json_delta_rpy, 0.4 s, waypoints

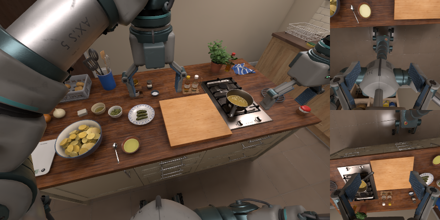R 263 -372 505, 1 1 -100, 0 100 1, 96. L 311 -34 557, 0 0 -100, 0 -100 0, 96. Base. Camera 72 -22 765, 65 -9 -76, -15 -99 -1

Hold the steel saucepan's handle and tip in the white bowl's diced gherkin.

{"right": {"position": {"x": 2.6, "y": 3.7, "z": 0.0}, "rotation": {"roll": -0.2, "pitch": 0.5, "yaw": 0.0}}, "left": {"position": {"x": 2.6, "y": 3.7, "z": 0.0}, "rotation": {"roll": -0.3, "pitch": 0.3, "yaw": 0.0}}, "base": {"forward": 35.7, "left": 71.2, "turn_left": 2.4}}
